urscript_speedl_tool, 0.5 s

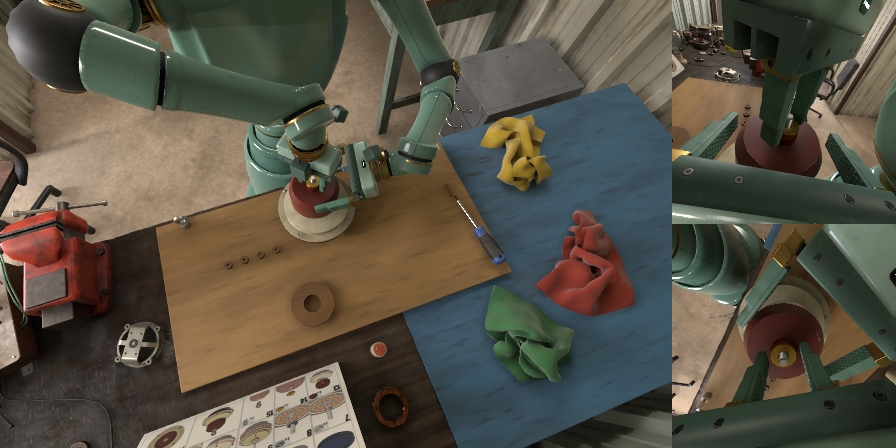R -47 613 349, 0 100 0, 89 0 -45, 40. L -38 625 351, -95 29 -14, -15 0 99, 110. Base. Camera 801, 0 93 38, 100 0 0

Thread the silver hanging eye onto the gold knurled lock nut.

speedl(in_tool([-0.022, -0.042, -0.070, 0.00, -0.01, -0.32]), a=5) # right
rq_move(163) # right
speedl(in_tool([0.000, 0.000, 0.000, 0.00, 0.00, 0.00]), a=5) # left
rq_move(0) # left
set_base([0.000, 0.000, 0.000])
